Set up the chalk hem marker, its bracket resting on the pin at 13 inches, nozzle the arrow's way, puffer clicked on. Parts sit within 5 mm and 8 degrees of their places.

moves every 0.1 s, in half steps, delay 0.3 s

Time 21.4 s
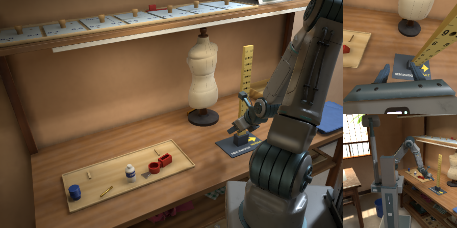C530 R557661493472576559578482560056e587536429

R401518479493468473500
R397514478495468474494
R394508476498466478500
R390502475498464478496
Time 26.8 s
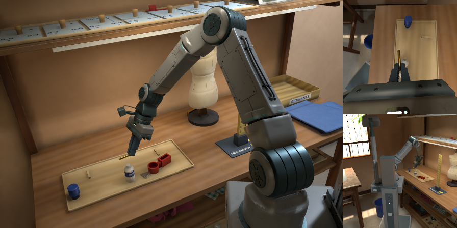C530 R465655460461589478453501588006e541541438

R609448542502546498500e549448431
R608450538502546498500
R612452537500548498500
R614454537500548498500
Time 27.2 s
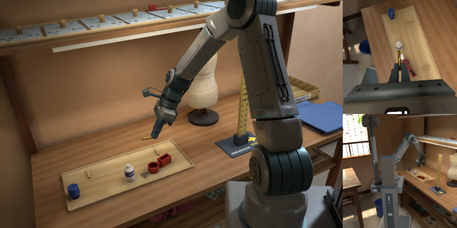C530 R487643468457590492485501599006e553530425

R616454536502546498500
R616454534502546500500
R617456532502546500500
R621458530500544500500
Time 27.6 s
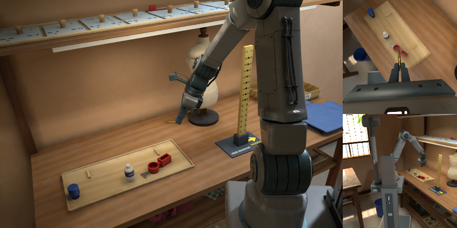C530 R510634476458591508519500598006e560522411

R623458527500544500500
R624458523502544502500
R623460521502544502500
R623460517502544502500
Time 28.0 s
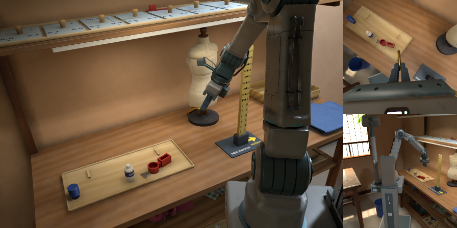C530 R532626481462590519545500589006e563519403

R625460519502544500500
R621462517502542500500
R613464517502538502500
R595470518500532502500
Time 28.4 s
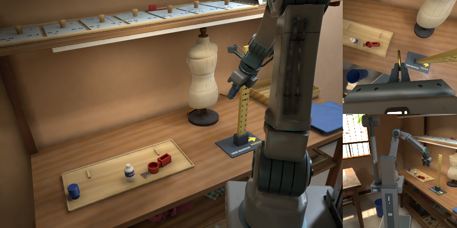C530 R560616486470589534574499568006e565517393

R573476522500526500500
R543484523500518500500
R520492523502510500500
R507496515
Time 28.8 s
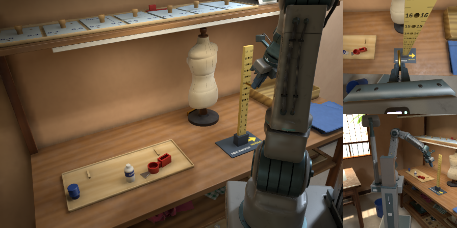C530 R580610489478589540587500548006e567517393

hold
hold
hold
R498500502
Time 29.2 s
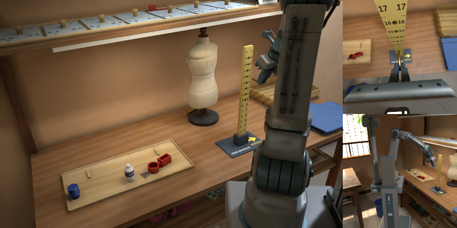C530 R583609493480589542590499544006e568518395

R497500507
R494500509
R494500509
R494500509
R495500509
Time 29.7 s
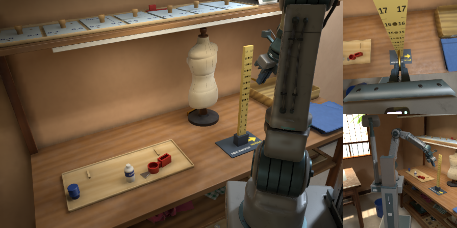C530 R582609494480589542590499545006e568518395

R494500511500502500500
R494500511
R494498511
R496498511
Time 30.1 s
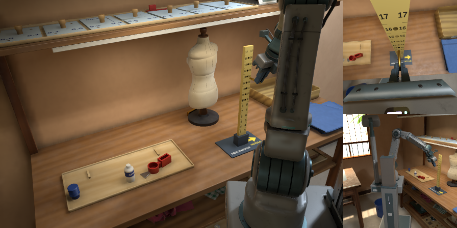C530 R581609496480589542590499544006e568518397

R495500509
R495502509
R495500509
R494500511
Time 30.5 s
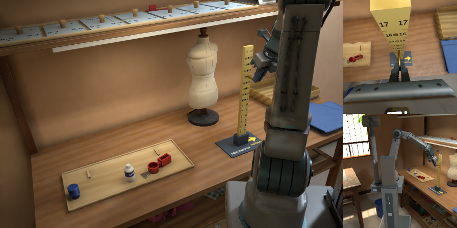C530 R580609498480589542590499544006e568518398

R494500511
R494500511
R496498511
R495498509
